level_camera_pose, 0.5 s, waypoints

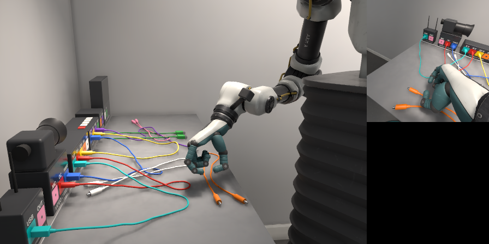R 60 306 638, 11 88 -45, -97 0 -25, 11, tips 18 28 106, 17 66 108, 6 43 74, -10 40 66, -21 39 60. Base. Camera 1132, 0 26 96, 100 0 0
R515576409511588455403500475011t500500500i500500500m500500500r500500500l500500500 B500500500

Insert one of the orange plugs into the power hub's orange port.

R516579409511588455403500475011l500501499
